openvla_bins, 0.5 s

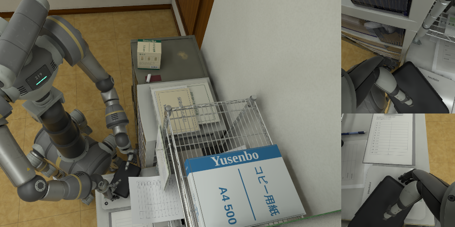R -274 401 1348, 46 -6 88, -19 97 17, 81, tips 13 -11 103, 18 89 104, 4 89 106, -11 90 102, -24 88 86. L -221 288 1416, -12 96 24, -34 19 -92, 81, tips 13 11 103, 17 -89 104, 3 -90 105, -10 -90 102, -24 -88 86. Camera 2171, 10 -49 -87

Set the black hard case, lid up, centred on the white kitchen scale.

132 118 129 128 128 128 255 128 128 128 128 128 128 128 128 128 128 128 128 128 128 128 125 134 119 128 128 128 255 128 128 128 129 128 128 128 128 128 128 128 128 128 128 128
